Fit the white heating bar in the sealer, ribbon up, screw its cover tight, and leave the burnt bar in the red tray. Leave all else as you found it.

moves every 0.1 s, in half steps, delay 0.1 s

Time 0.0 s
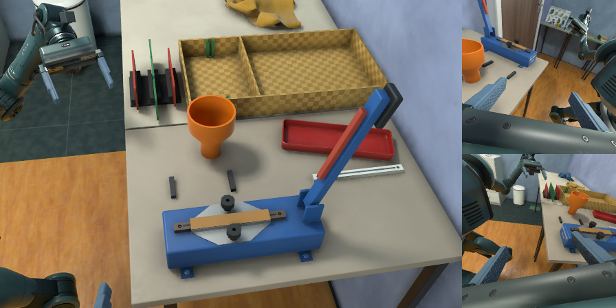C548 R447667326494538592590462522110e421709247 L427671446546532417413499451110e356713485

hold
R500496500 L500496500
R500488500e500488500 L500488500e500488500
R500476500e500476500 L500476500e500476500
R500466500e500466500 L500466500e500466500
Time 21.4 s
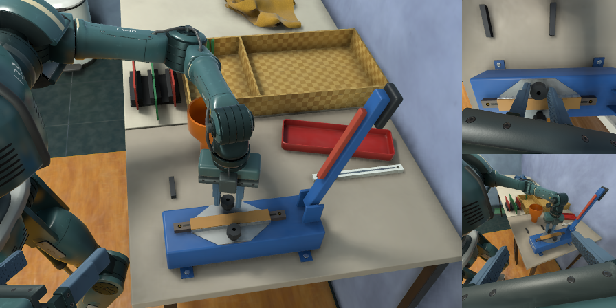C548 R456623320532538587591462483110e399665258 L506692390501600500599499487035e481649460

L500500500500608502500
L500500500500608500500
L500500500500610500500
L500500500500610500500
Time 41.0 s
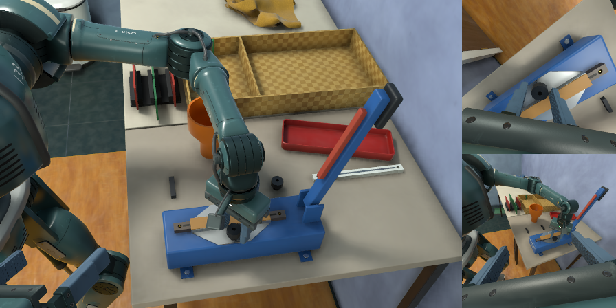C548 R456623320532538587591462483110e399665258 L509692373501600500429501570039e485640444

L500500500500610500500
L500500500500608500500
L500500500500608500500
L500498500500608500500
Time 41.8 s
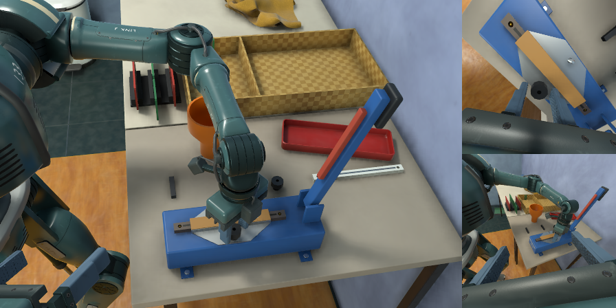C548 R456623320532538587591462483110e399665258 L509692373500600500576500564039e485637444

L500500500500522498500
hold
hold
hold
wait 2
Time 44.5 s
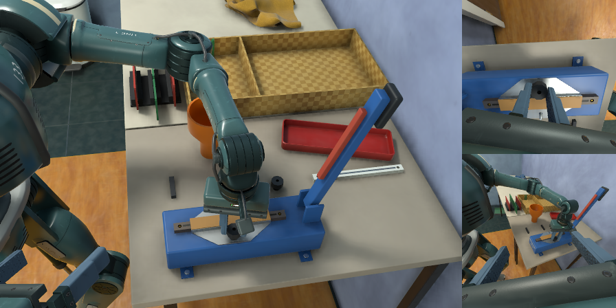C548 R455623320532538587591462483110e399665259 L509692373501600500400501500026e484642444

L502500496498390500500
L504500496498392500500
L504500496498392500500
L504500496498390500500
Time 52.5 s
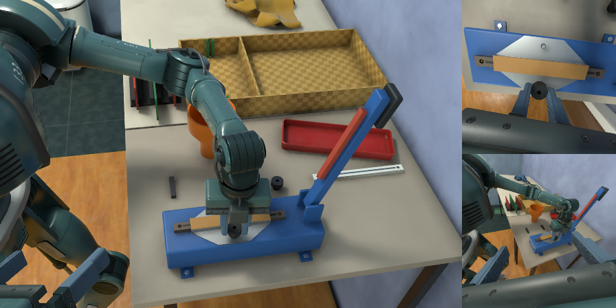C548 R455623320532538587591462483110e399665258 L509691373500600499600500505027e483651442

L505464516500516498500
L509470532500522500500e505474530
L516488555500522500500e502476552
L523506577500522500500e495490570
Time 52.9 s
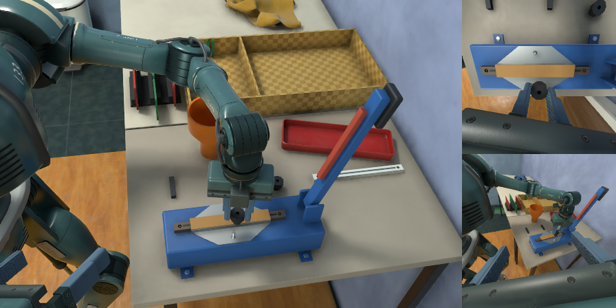C548 R456623320532538587591462483110e399665258 L511684378501600500600499493027e484646445

L529520591500522502500
L528530595500522502500
L527544589500522500500
L525556581500522498500
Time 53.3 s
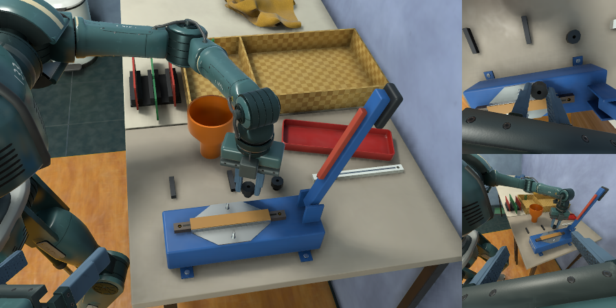C548 R456623320532538587591462483110e399665258 L517689398500600499597500476027e481646461

L520566559500522498500
L513568534500522500500
L505556516500522500500
L502540504500520498500
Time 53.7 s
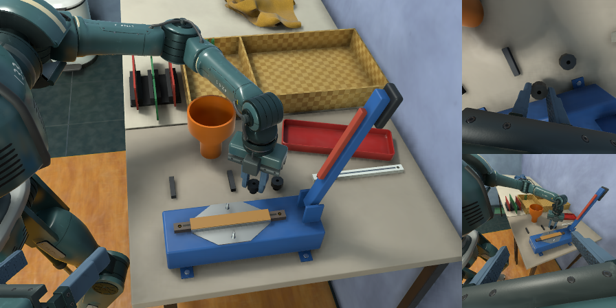C548 R456623320532538587591462483110e399665258 L520703409500600499592500460027e477651470

L500526500500516500500
L500520498500512500500
hold
L500502500500502500512
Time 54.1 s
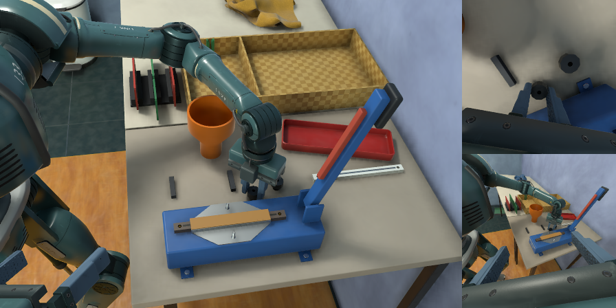C548 R456623320532538587591462483110e399665258 L520709409501600499587499450027e476654471

L500502500500500500500
hold
hold
hold
L502482500502508496500
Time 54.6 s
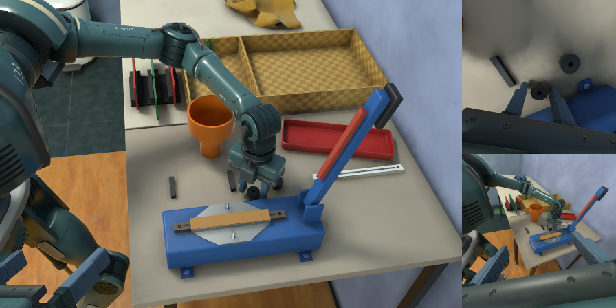C548 R456623320532538587591462483110e399665258 L520709409501600499587499450039e476654470

L500460500504518492500
L494440494508530488500
L487430481513540484500
L470434459515544481500
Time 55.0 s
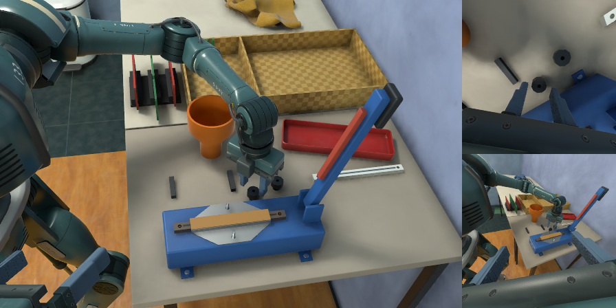C548 R456623320532538587591462483110e399665258 L520701409506600502579496439039e477650471

L452448440515546481500
L441466428515546483500
L439480420513546482500
L443488424513546480500
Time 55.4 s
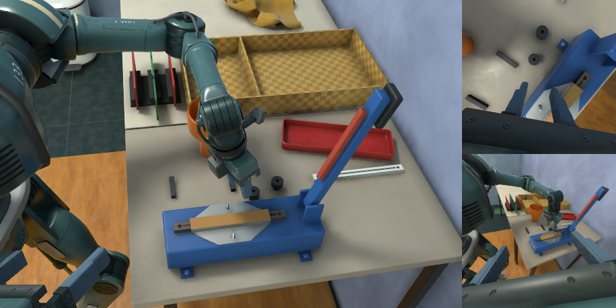C548 R455623320532538587591462483110e399665258 L510690396523597508552495415039e481644465

L450490434513544482500
L464492451511534486500
L475496467506522492500
L489498486502510496500
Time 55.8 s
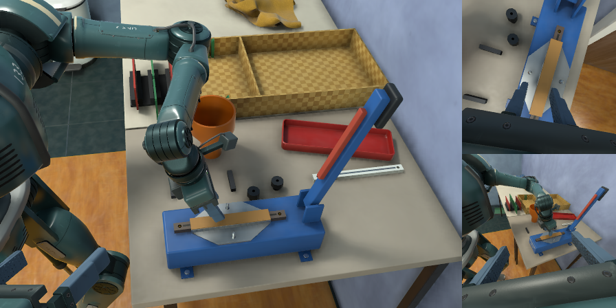C548 R455623320532538587591462483110e399665258 L500687382538592508522499402039e484642453

hold
L500500500
hold
L500502500
L506512500500502502500
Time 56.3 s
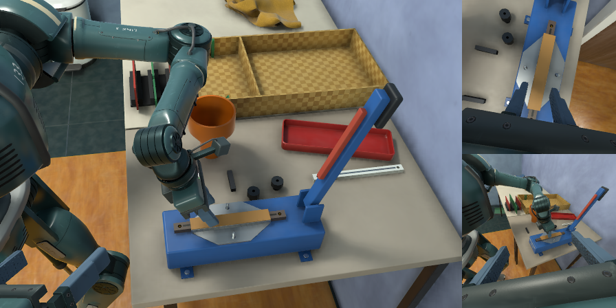C548 R456623320532538587591462483110e399665258 L498687380540591507518499402039e484641451

L510522500
L512526500
L510526500
L510524500
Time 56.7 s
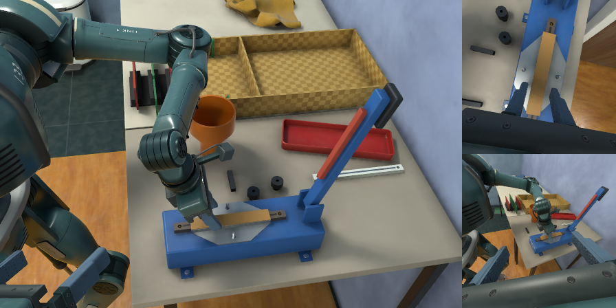C548 R456623320532538587591462483110e399665258 L500691380539592506517500401039e484643451

L508518502500500500481
L504510502
hold
hold
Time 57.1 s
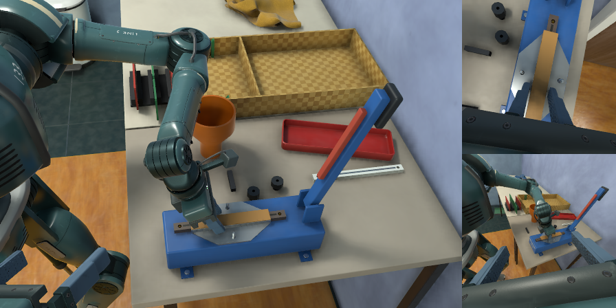C548 R456623320532538587591462483110e399665258 L501695380539592506517500401028e483645452

hold
hold
L500500500500500500493
L500500500500500500504
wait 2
L500486500
L500470500
L498454504
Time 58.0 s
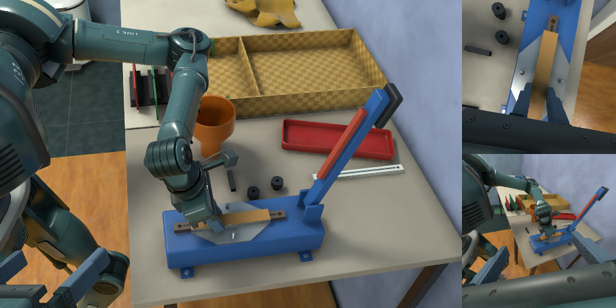C548 R456623320532538587591462483110e399665258 L501694380539592506517500401026e483645452

L496446510e504464508
L489454526e501452524
L482470545e494460542
L474494565e487482568
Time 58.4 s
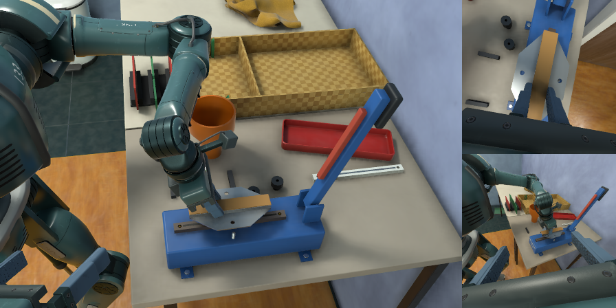C548 R456623320532538587591462483110e399665258 L500684383539592506517500401026e484637454

L467518581
L465530587
L467536585
L467550581
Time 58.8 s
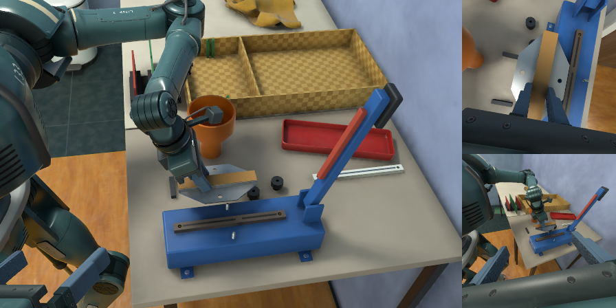C548 R456623320532538587591462483110e399665258 L493686400539592506517499401026e479636471

L471560571
L480564551
L487562530
L493548514
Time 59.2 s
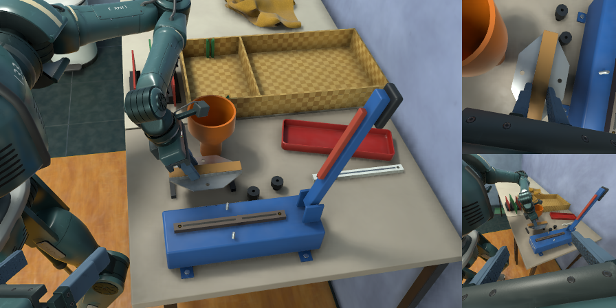C548 R456623320532538587591462483110e399665258 L487698415539592506517499401026e470643486

L498534504
L500524500e500504500
L500518500
L502508500
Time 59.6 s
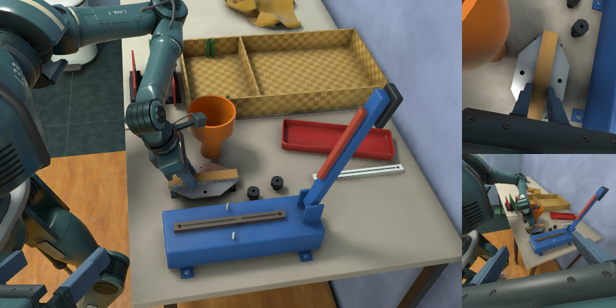C548 R456623320532538587591462483110e399665258 L486707417539592506517500401026e468646488

L500502500500502500515
hold
L500502500500500500500
hold
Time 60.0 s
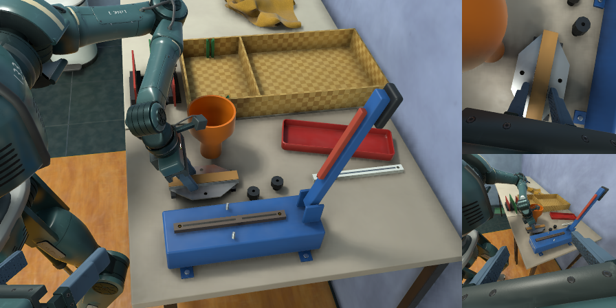C548 R456623320532538587591462483110e399665259 L486708417539592506516500401039e468646488

hold
L498486500
L496470498
L501456486
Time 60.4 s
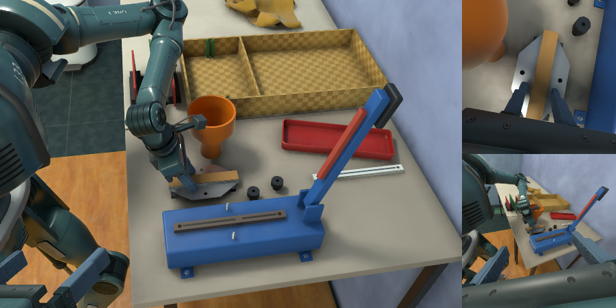C548 R456623320532538587591462483110e399665258 L486707417539592506516500401041e468646488

L505450472500500500495
L514450444500500498500
L521456419
L526464403500498496500e552482398
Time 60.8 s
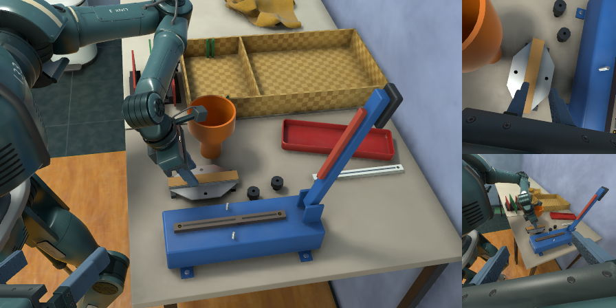C548 R455623320532538587591462483110e399665258 L487697410539592506516499401036e473643481

L526470399e542486391
L523476407500500498500e530488405
L519480419500500498500e519490417
L516486441
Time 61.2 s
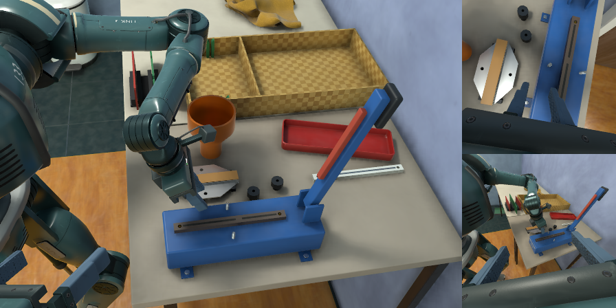C548 R456623320532538587591462483110e399665258 L493690389541591507517500401036e483640459

L511490462
L505496482
hold
L500500500500500498500
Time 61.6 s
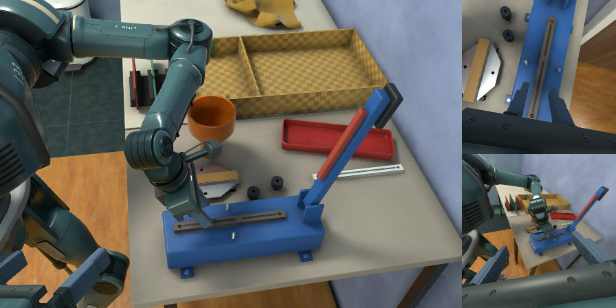C548 R456623320532538587591462483110e399665258 L496687379542591507517500402036e484639449

hold
L502502500
L506512502
L512522504500502498500
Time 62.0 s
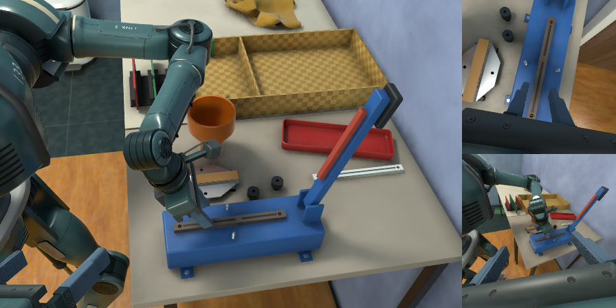C548 R456623320532538587591462483110e399665258 L496688379543590507517500402036e484639449

L516526503
L514526503
L512522502
L510518502500500500475
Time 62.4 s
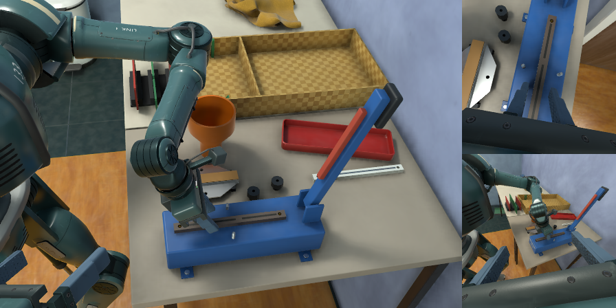C548 R456623320532538587591462483110e399665259 L499693380544590507517500401036e484641450

L506510502
L502504500
hold
hold
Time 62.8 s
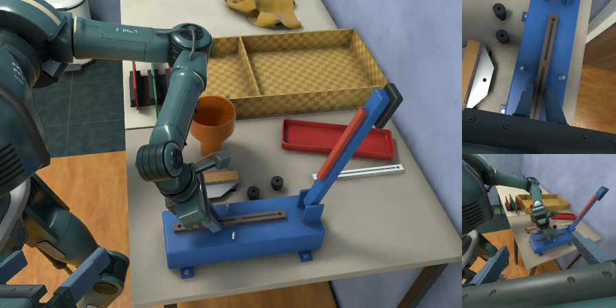C548 R456623320532538587591462483110e399665258 L500695380544590507517500401017e484642451

hold
L500500500500500500494
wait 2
L498484500
L500466504
L503458520500502500500
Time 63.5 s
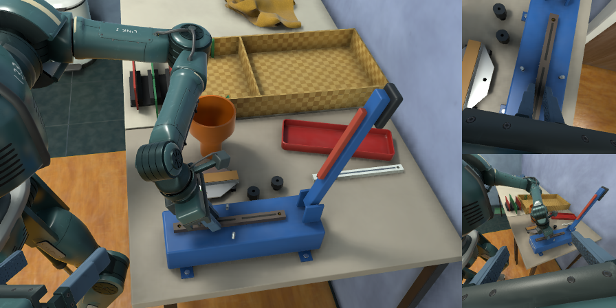C548 R456623320532538587591462483110e399665258 L500694380543590507517500401016e484642451

L505462540500504500500
L509476568500506500500
L515490591500506500500
L528500599500506500500
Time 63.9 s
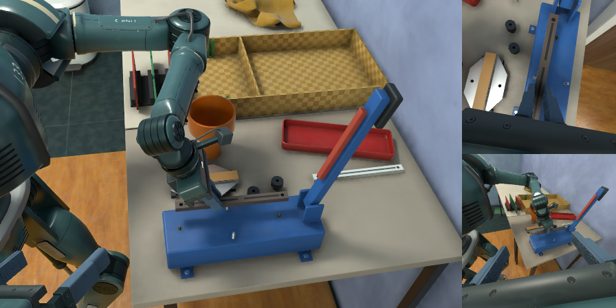C548 R456623320532538587591462483110e399665259 L501687389544590506514500401016e483638461

L544504596500508500500
L559504588502508500500e457490586
L569502583502506500500e462488565
L575502575500506500500e466492551
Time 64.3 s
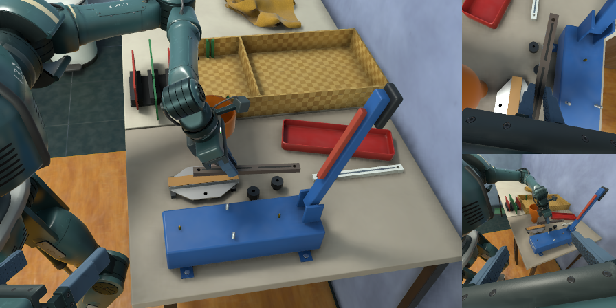C548 R456623320532538587591462483110e399665259 L510687410544590503508500400016e474636482

L581502569500508498500
L586500565500508498500
L588500563500508500500
L588502561500508500500
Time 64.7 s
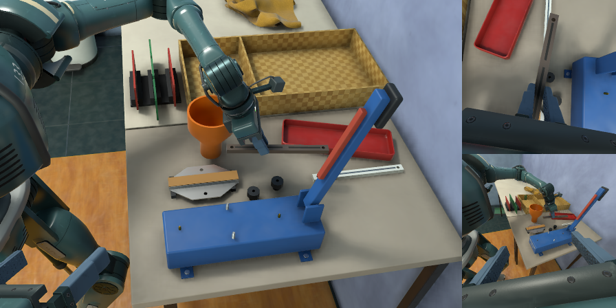C548 R456623320532538587591462483110e399665258 L528688426544590501502500400016e467635491

L588502561500508498500
L586502561500508498500
L586504559500508500500
L586512557500508500500
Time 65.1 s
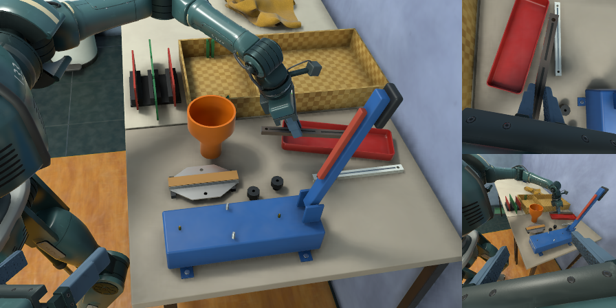C548 R456623320532538587591462483110e399665258 L547688440544590498496500400016e467636491

L584522555500508498500
L568536545500508498500
L547548530500508498500
L525548515500506500500
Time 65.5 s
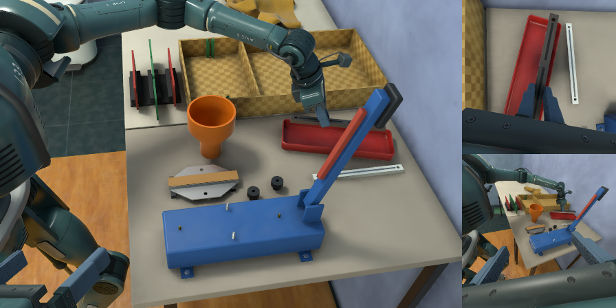C548 R456623320532538587591462483110e399665258 L565693453544590496490500400016e472639484

L510536502500504500500
L502518498
L500506498
hold
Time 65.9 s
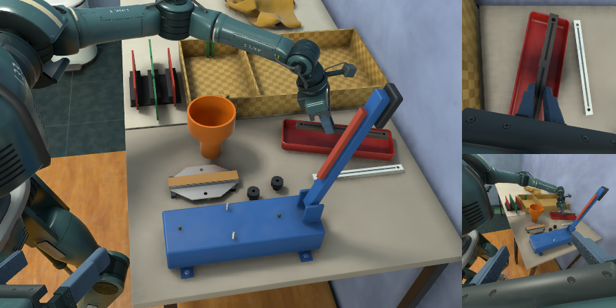C548 R456623320532538587591462483110e399665258 L569700455544590494487500401016e474642481

hold
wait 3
L498500498
hold
hold
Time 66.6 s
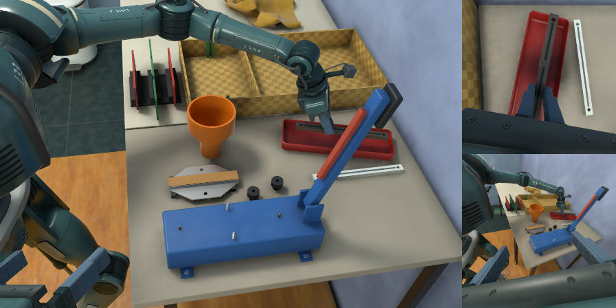C548 R456623320532538587591462483110e399665258 L569701455544590494487500401016e474643481

hold
L500510502
L500522504
L500528504
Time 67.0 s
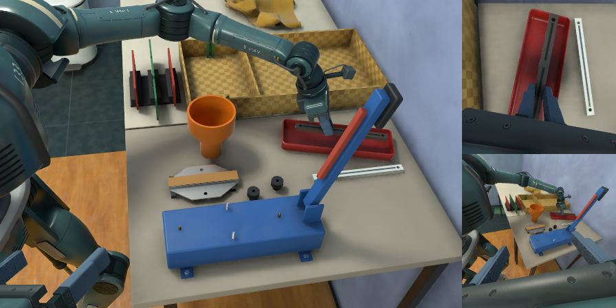C548 R456623320532538587591462483110e399665258 L568702455544590494487500401016e474643481

L502526504502498498500
L500522502
L500518500
L500516502
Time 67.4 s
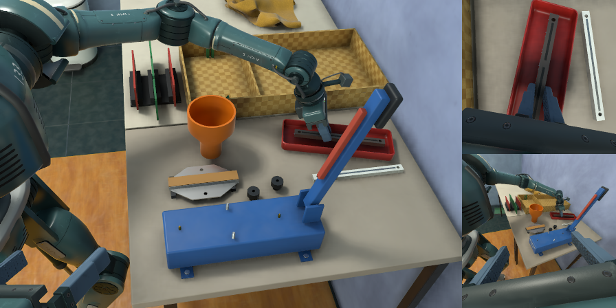C548 R456623320532538587591462483110e399665258 L569708455544589496488501401016e473645480

L500514502
L500508500
L500502498500502500511
hold
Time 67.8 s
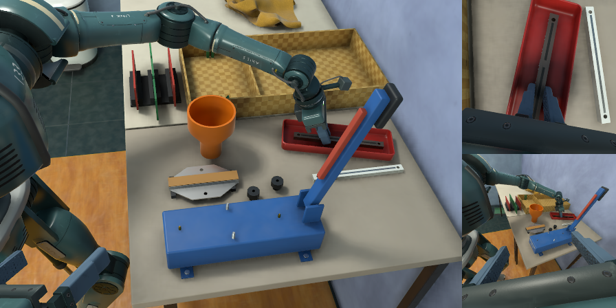C548 R456623320532538587591462483110e399665258 L569710456544590495488501401016e474647480

hold
hold
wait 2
L496484502
L492468502500498500500
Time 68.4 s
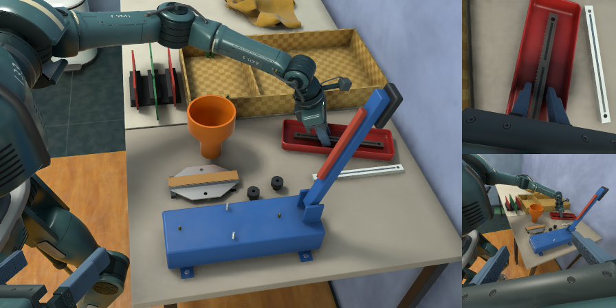C548 R456623320532538587591462483110e399665258 L569710456544590495487501401027e474647480

L494462500
L494464494500498502509
L497470474500492502500e506478494
L498478452500484504500
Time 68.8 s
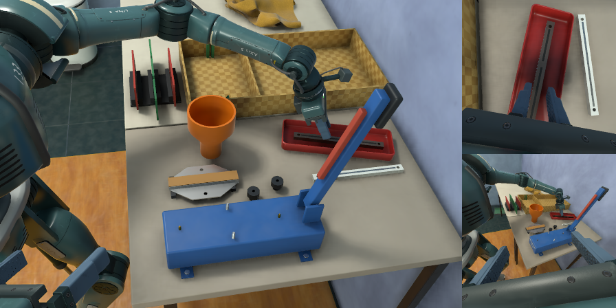C548 R456623320532538587591462483110e399665258 L567703455544590496488501401030e473643482

L499494426500480506500
L499508410500480506500
L497514410500478506500
L497514422500478506500
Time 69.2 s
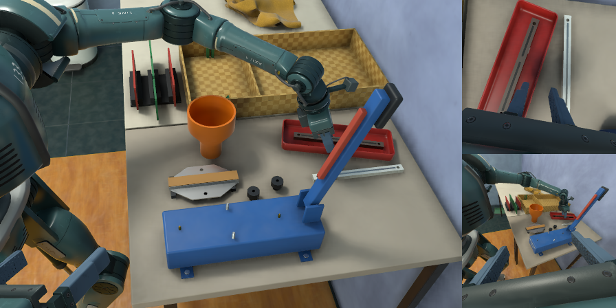C548 R456623320532538587591462483110e399665258 L567701440541591501502500400036e478641473

L498512444500484504500
L499508464500490502500
L499504484
hold
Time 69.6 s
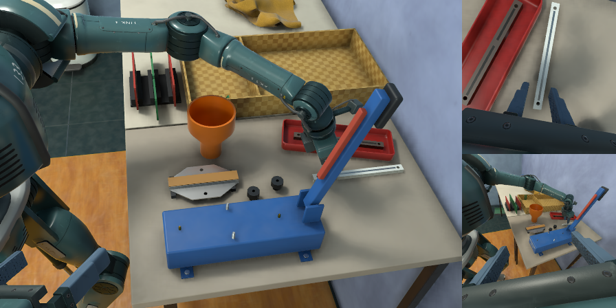C548 R456623320532538587591462483110e399665258 L567703427538592506515501401036e482642462

hold
hold
L506512498500498500500
L510524500500496500500
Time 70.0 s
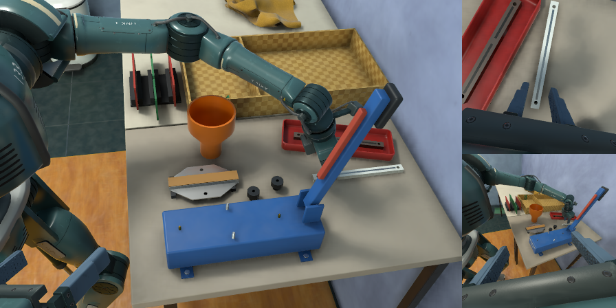C548 R456623320532538587591462483110e399665258 L567704426538592506515500401036e482642461

L510526500
L510524502
L510522500
L508518500500500500475
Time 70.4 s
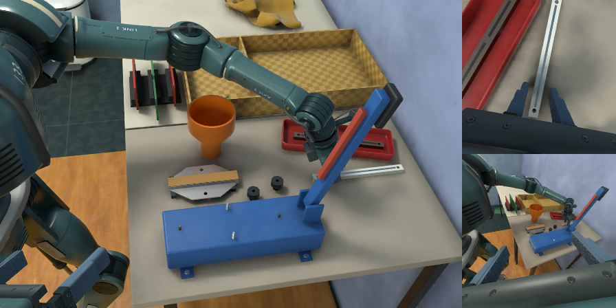C548 R456623320532538587591462483110e399665258 L569709427538592507517501401036e482645457

L504510500
hold
hold
L502500500
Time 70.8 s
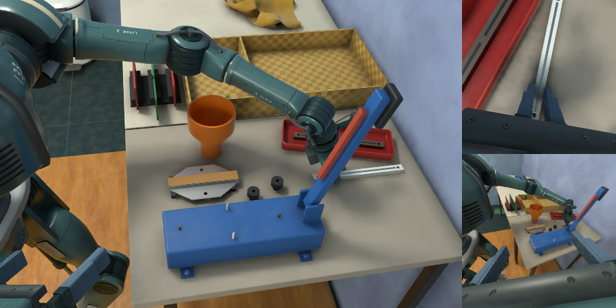C548 R456623320532538587591462483110e399665258 L570711427538592507517501401016e483646455

hold
L500500500500500500494
hold
hold
L498484500
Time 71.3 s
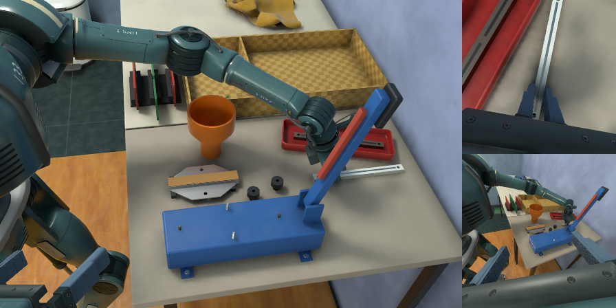C548 R456623320532538587591462483110e399665258 L570711427538592507517501401016e483646455

L494466498
L474456493
L446456488
L422460485
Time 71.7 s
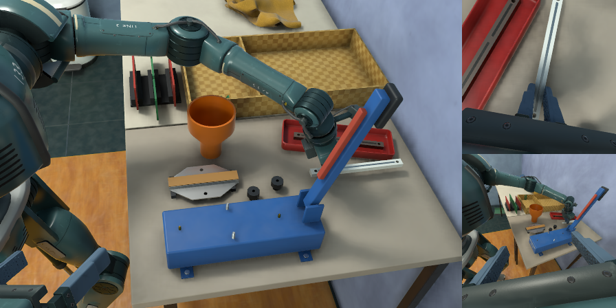C548 R456623320532538587591462483110e399665258 L566704425538592507517501401016e482643459

L405468480
L397474478
L395478478
L393482478500500500500
